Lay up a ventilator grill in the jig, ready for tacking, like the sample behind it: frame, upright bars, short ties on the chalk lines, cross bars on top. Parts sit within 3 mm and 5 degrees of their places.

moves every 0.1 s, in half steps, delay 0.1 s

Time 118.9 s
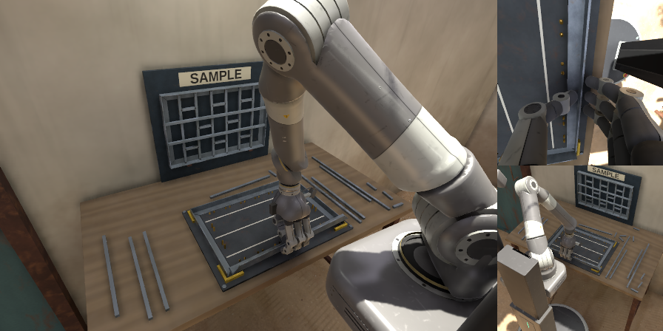C532 R541657393508599485550483415014t500481674i530518678m500518678r470518678e522508349

hold
Rt500490503
Rt500490504
Rt500492503i500498500m500498500r500499500
Rt500500502i500495500m500495500r500495500
Rt500502501m500495500
Rt500503501i500495500m500494500r500495500
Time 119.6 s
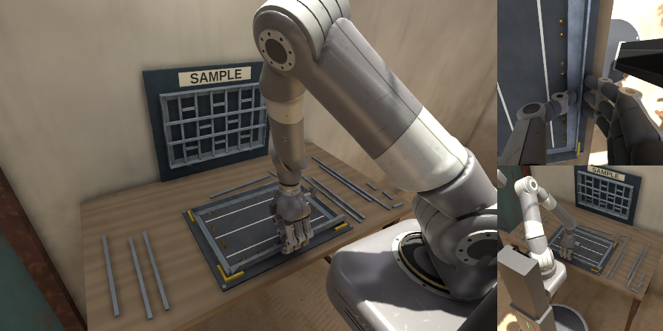C532 R541657394508599486550484415009t500482675i530514678m500515678r470515678e522508349

Rt500503501i500495500m500494500r500495500
Rt500503501i500499500m500499500r500495500
Rt500503501r500501500
Rt500503501r500501500
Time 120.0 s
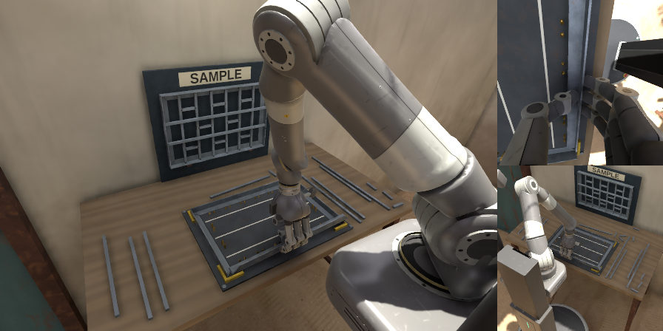C532 R541657394508599486550484415003t500487675i530513679m500513679r470512679e522508349

Rt500504500
Rt500504500
Rt500504498i500495498m500495498r500496498
Rt500512494i500490496m500490496r500491496
Rt500520489i500485494m500485494r500486494
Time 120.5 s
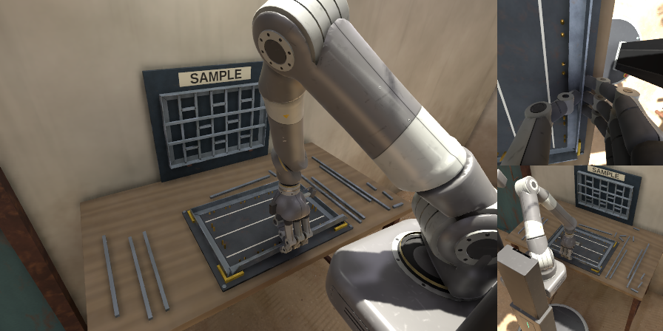C532 R541658394508599486550483415000t500490675i530512678m500512678r470512678e522508349

Rt500521488i500486494m500486494
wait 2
R501494497497498502500r500488495
R496486493497494502500t500520489
R473464496498486501500
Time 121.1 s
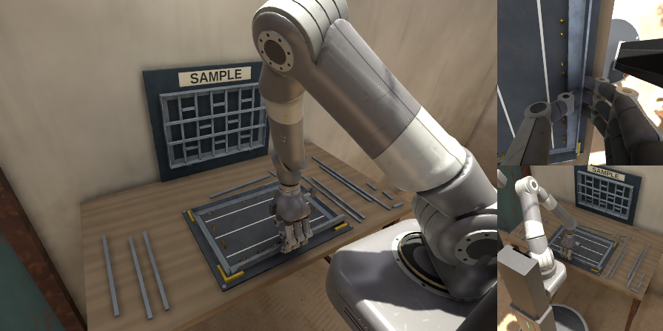C532 R541657393508598484551482416000t500491674i530511678m500511678r470511677e523507349

R444448498500474500500
R419456500500462500500
R406480499498454501500
R399494498498452501500
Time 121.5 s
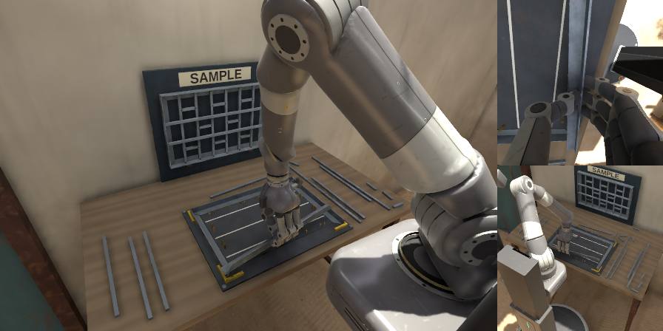C532 R527649392510598486569482430000t500491674i530511678m500511678r470510677e524504340

R398498497500452500500
R400496496501452502500
R401496497499452503500
R402498499499452503500
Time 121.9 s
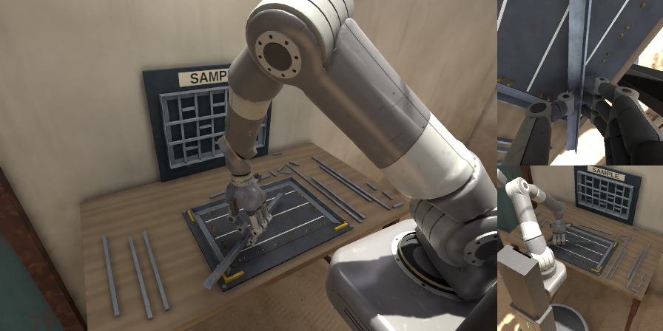C532 R504649392515598489590482460000t500491674i530511678m500511678r470510677e519509336

R401498497499452503500
R400496496499452503500
R401496497501452502500
R402496499501452502500
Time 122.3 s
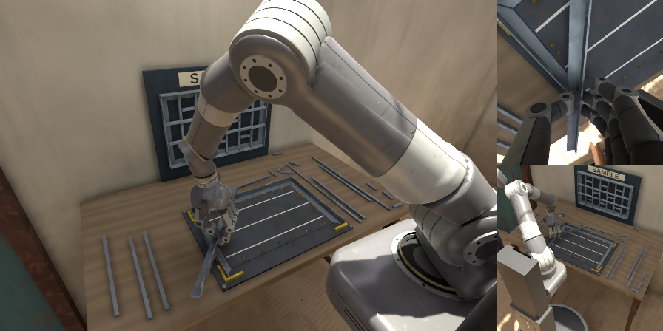C532 R482649392517598494598483497000t500491674i530511678m500511678r470510677e513516336

R401498497499452503500
R401502497499452503500
R405510497501454502500
R419524495501460502500
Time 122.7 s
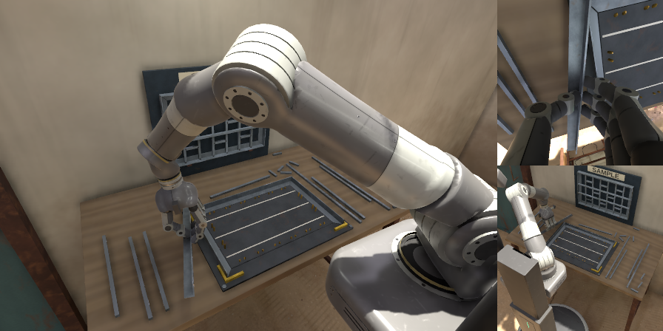C532 R460649391518598500593483533000t500491674i530511678m500511678r470510677e507526338

R437536495499470503500
R466536498499484503500
R487528501502494503500
R498512501
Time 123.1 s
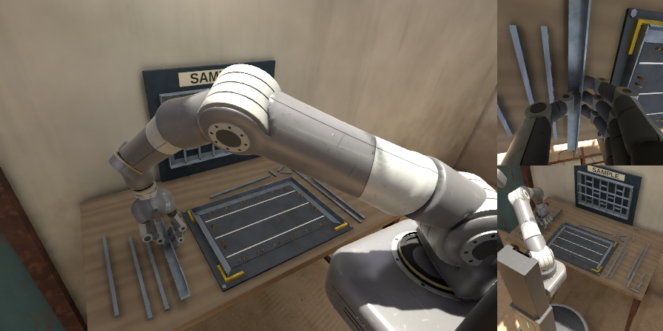C532 R448657391518598503584483551000t500491674i530511678m500511678r470510677e503536340

R502500499
hold
hold
R503506501503498505500
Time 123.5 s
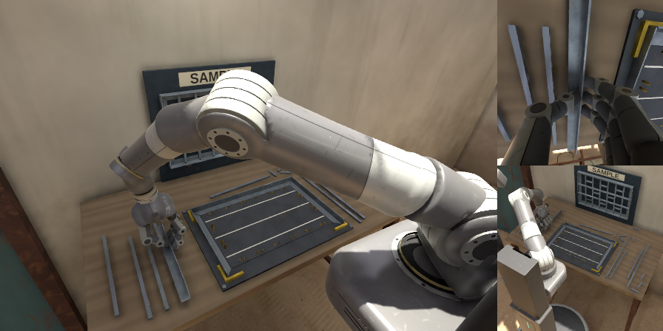C532 R448659391517598503585484551000t500491674i530511678m500511678r470510677e503536340

R503514501504498507500
R502514499503500505500
R500510500
R500508500
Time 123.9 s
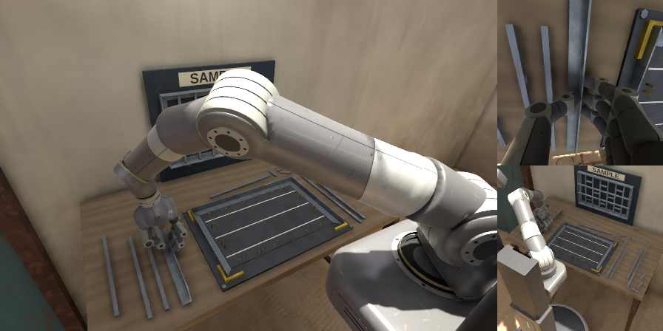C532 R448662391514599505585485551000t500491674i530511678m500511678r470510677e503536339

R500504500
R502500499
hold
hold
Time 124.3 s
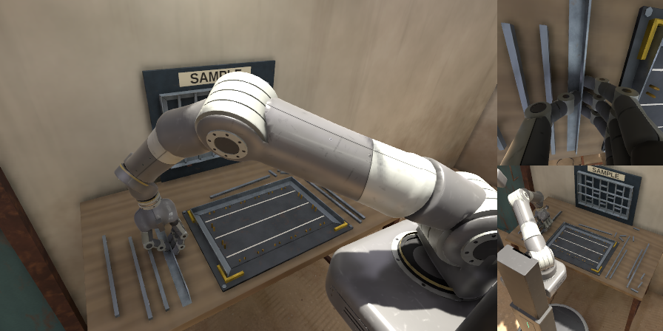C532 R448663391514599505585485551000t500491674i530511678m500511678r470510677e503537339

hold
R500500500t500511495i500493497m500493497r500494498
Rt500500501i500499500m500499500r500499500
Rt500498500i500502500m500502500r500501500
Rt500498500i500503500m500503500r500503500
Rt500497499i500504499m500504499r500504499
Rt500492500i500506500m500506500r500507500
Rt500489501m500506500
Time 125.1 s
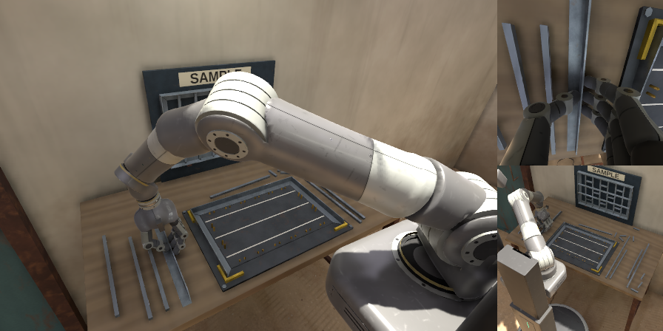C532 R448663391514599505585485551003t500488674i530515678m500514678r470514677e503536339

Rt500488501
Rt500489502
Rt500491502
Rt500492502
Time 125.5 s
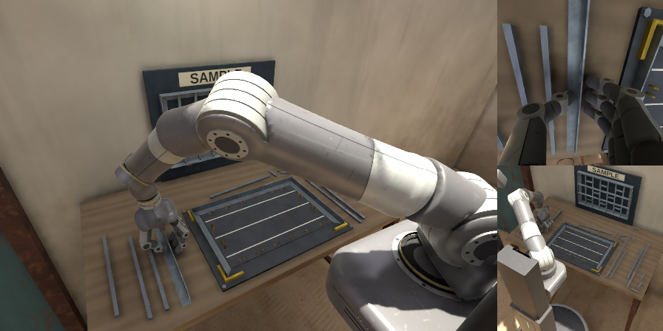C532 R448663391514599506585486551017t500479675i530519678m500519678r470519678e503536339

R502504499
Rt500494502
hold
Rt500495503
R502502499500500500500t500496503
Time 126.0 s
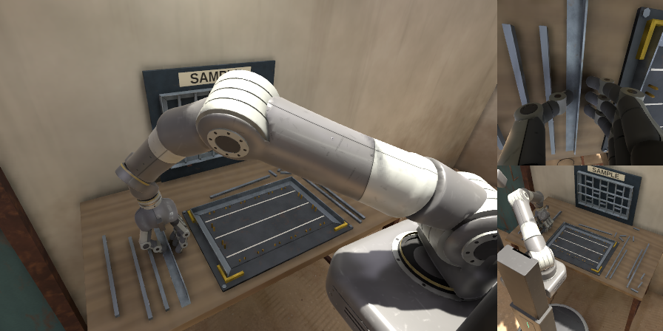C532 R448662391513599506585486551019t500477675i530519678m500520678r470519678e503536339

R507498500502500503500
R511496502502502503500
R512498504499502503500t500498501
R512498507498500504500t500501500
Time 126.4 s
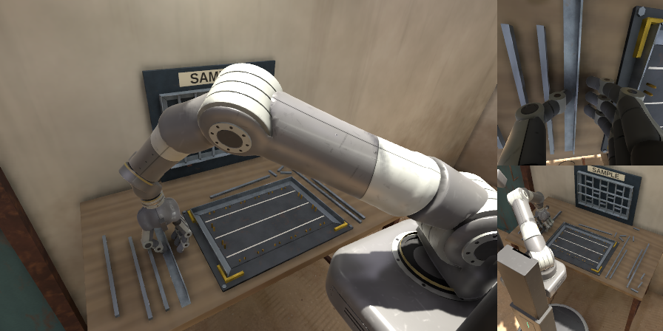C532 R450662391511599506586488550023t500474677i530519678m500520678r470519678e504533339

R513498509497500507500t500503499
R513498509495500508500t500504499
R514498507495500508500t500505498
R515498509497500507500t500505498
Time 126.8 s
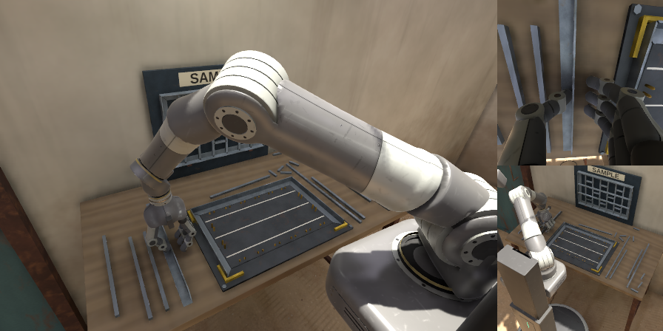C532 R453662393505600503586494550022t500475677i530519678m500520678r470519678e507529342

R514500507496500505500t500506498
R513502509
R513502509
R512500507t500504499
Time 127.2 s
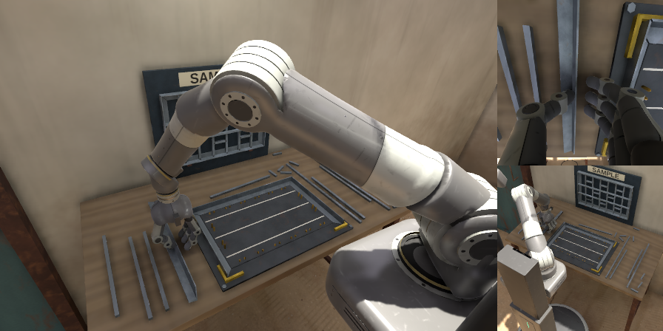C532 R455662395503600502586497551018t500478676i530519678m500520678r470519678e508527344

R514500507
R512494507
R505482504502500499500t500502499
R491474501502500496500t500499500
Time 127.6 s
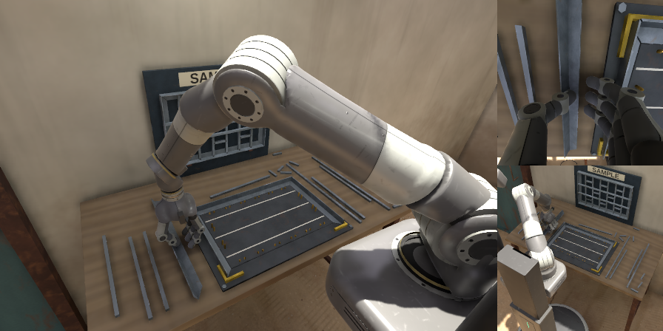C532 R457660396503600502586496550015t500481675i530519678m500520678r470519678e509525345

R474474500502500496500t500498500
R456478505502500496500t500497501
R439488508t500497501
R446496509
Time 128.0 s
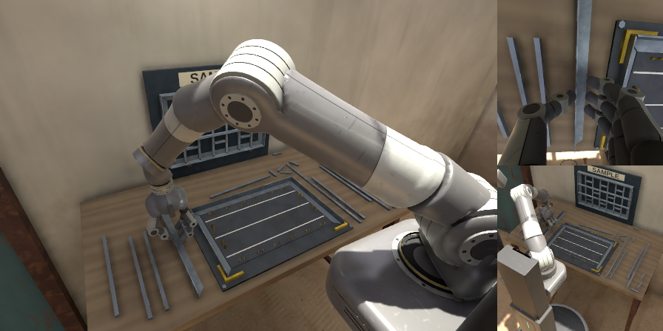C532 R448655397506600503586493550017t500480675i530519678m500520678r470519678e507529344

R474500505
hold
hold
hold
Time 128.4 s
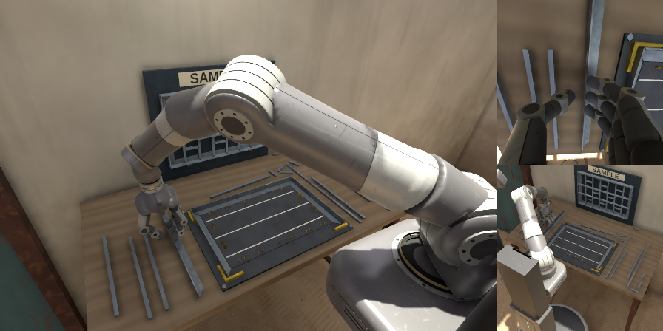C532 R445655397506600503586493550017t500479675i530519678m500520678r470519678e505532344

R509502506501498502500
R519504511
R519510511
R512516507500498500500
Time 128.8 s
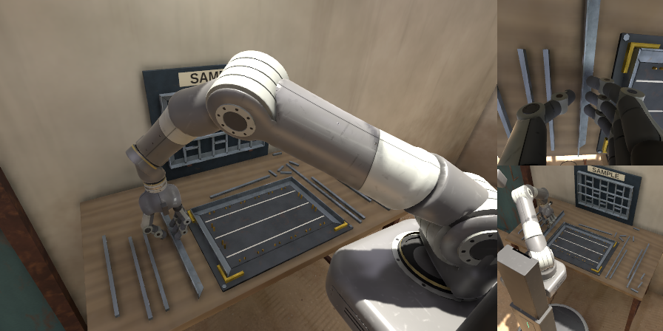C532 R448657399505600504586494551017t500479676i530519678m500520678r470519678e506531345

R504522502
R501524502
R501522502
R500514500
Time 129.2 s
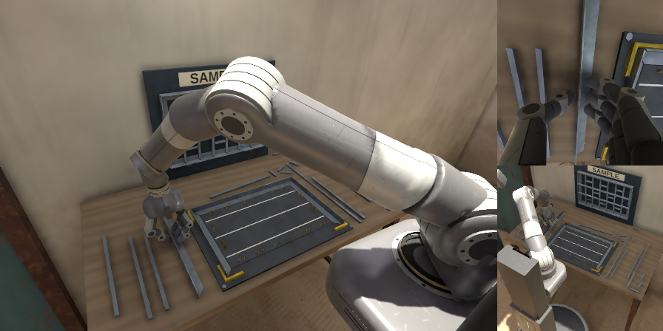C532 R448662400506600504585493552017t500479676i530519678m500520678r470519678e505533346

R502506499
R502502499
R500500500
hold
Rt500503500i500495499m500496500r500497500
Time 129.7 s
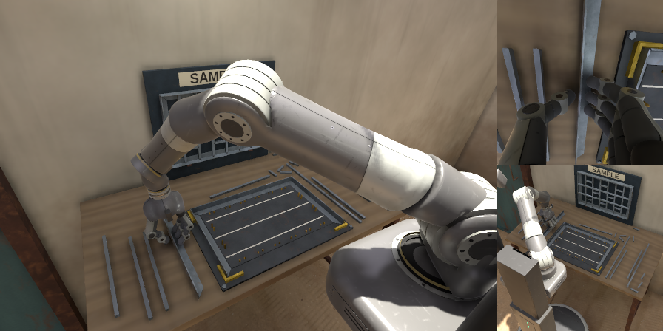C532 R448663400505600504585493552017t500479676i530519678m500520678r470519678e505534346

Rt500504500i500494499r500496500
Ri500495500m500496500
Rt500504500i500496500m500495500r500496500
Rt500504500i500496500m500495500r500496500
Rt500504500i500495500m500495500r500496500
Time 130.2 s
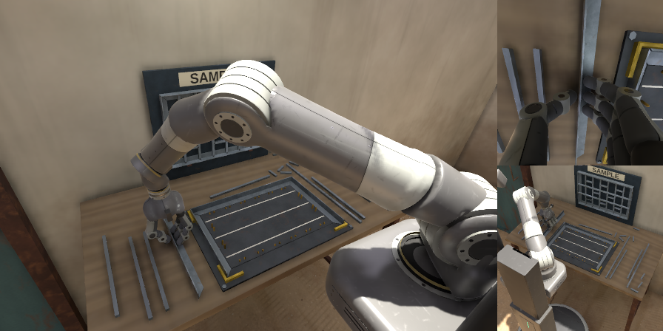C532 R448663400505600504585493552008t500483675i530513678m500514678r470515678e505534346

Rt500504500i500495500m500495500r500496500
Rt500504500i500495500m500495500r500496500
Rt500504500i500501500r500496500
Rt500501500i500499500m500499500r500501500
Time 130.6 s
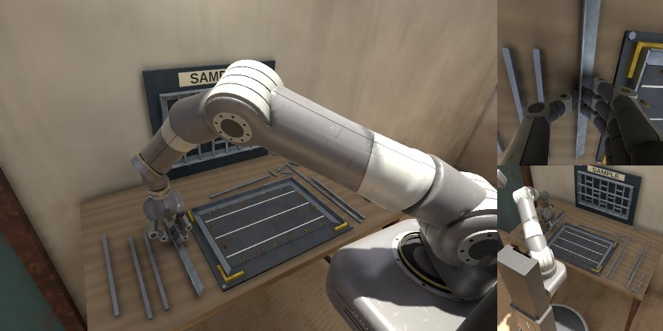C532 R448662400505600504585493552000t500487676i530510679m500510679r470510678e505534346

Rt500509496i500494497m500495497r500496498
Rt500518491i500488495m500490495r500492496
Rt500524487i500485493m500486493r500487494
R500496500
R502480499
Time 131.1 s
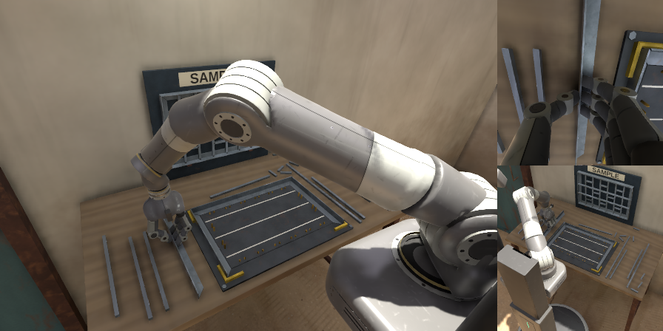C532 R448663400505600504585493552000t500489675i530509678m500509678r470509677e505534346

R507460500500496500500
R538442504500482500500
R570434505500466500500
R593452507500454500500
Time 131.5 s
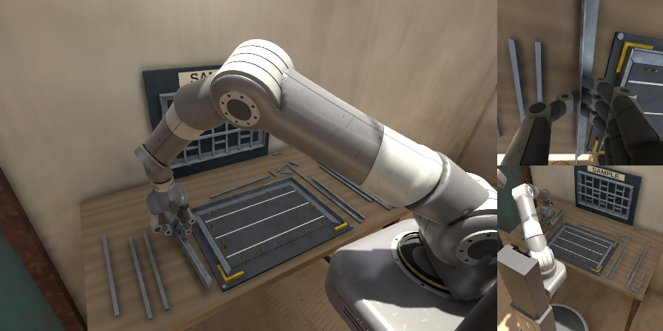C532 R456652400505600505577493563000t500489675i530509678m500509678r470509677e511521345

R601476506500450500500
R603494505499450498500
R604496507499448498500
R604498507500448500500
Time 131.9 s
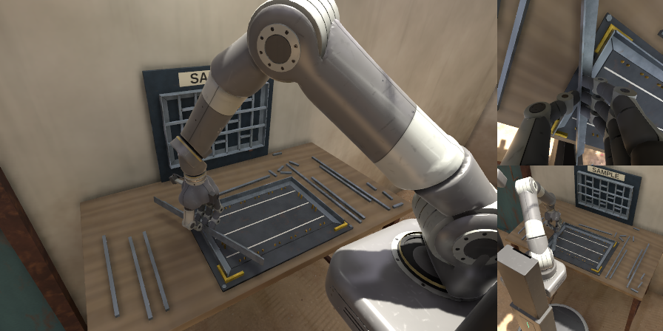C532 R479650402502600506547494588000t500489675i530509678m500509678r470509677e524507351

R603496505500450500500
R603496505499450498500
R604498507501450497500
R604498507502450499500
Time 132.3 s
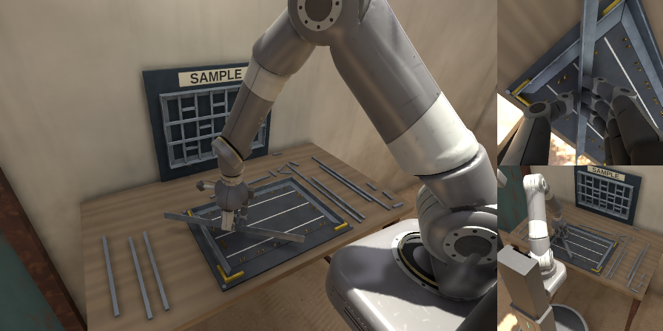C532 R502650403499600507509493599000t500489675i530509678m500509678r470509677e537497358

R603498505500448500500
R603496505499448498500
R601498506499450498500
R590498506499456498500
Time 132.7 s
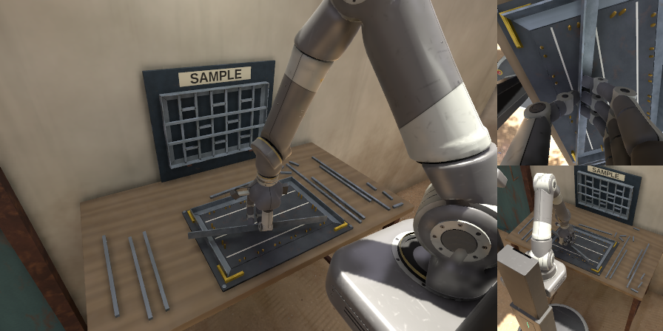C532 R525650404497600507470492595000t500489675i530509678m500509678r470509677e553491367

R577498505499464498500
R554496503499474498500
R534496502500482500500
R516498502
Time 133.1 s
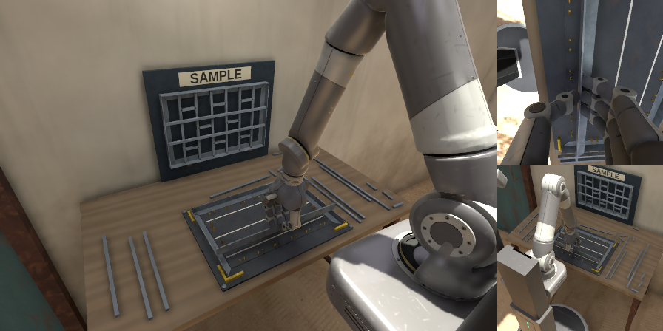C532 R538650405495600506449493586000t500489675i530509678m500509678r470509677e563489371

R506498498
hold
hold
R504496502 B499500503
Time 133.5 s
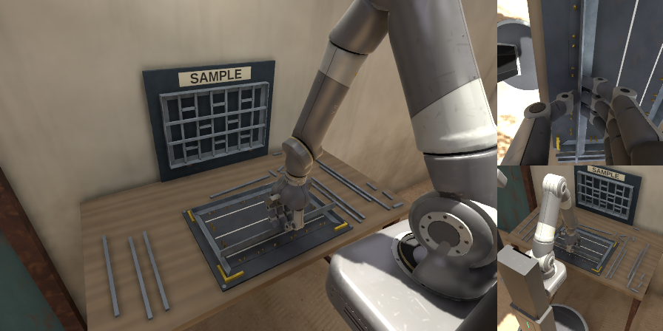C532 R538650405495600506449493586000t500489675i530509678m500509678r470509677e564489371

B490500502
R501498502 B477500500
B468500499
B471500499
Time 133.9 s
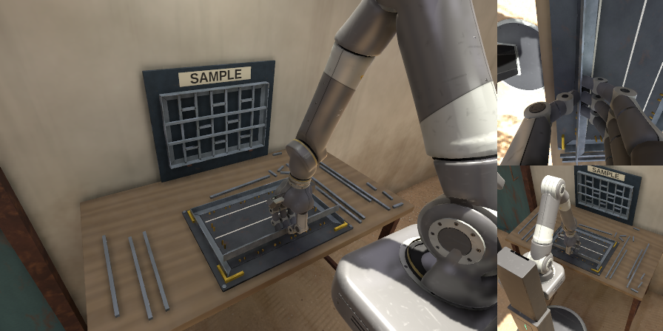C532 R543650397496600505449493586000t500489675i530509678m500509678r470509677e568489364

B485500498
hold
hold
hold
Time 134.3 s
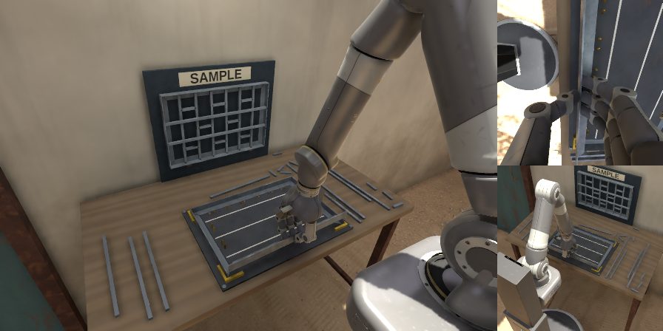C532 R545650394496600506449493586000t500489675i530509678m500509678r470509677e570489360

hold
hold
hold
R502502499
